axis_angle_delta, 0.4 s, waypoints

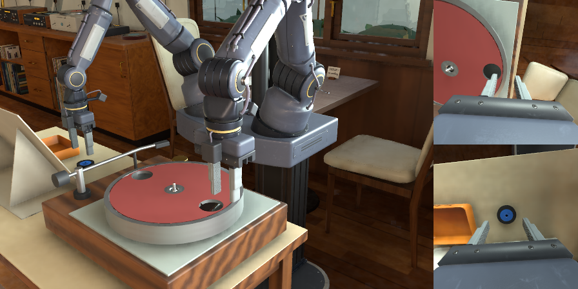R 433 -334 62, 0 0 -100, 0 100 0, 74. L 524 342 176, -1 -1 -100, 0 100 -1, 38. Base. Camera 1108 873 593, -68 -64 -37, -68 74 -3

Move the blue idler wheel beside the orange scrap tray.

left position: 0.0 0.0 -0.6; rotation: 0.59 -0.78 0.22 0.2
base: 0.0 0.0 0.0
